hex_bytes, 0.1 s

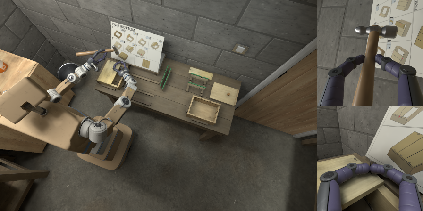R -361 1305 812, -56 3 83, 83 0 56, 0, tips 0 -8 130, 0 7 130. L -413 1136 797, 76 -25 60, 23 97 11, 15, tips 0 16 145, 0 -16 146. Base. Camera 1385, -1 95 31, 100 1 0

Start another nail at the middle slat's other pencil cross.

800800800800800800E438007EC800800817800800800800800800800FEA800800800800800800800800800
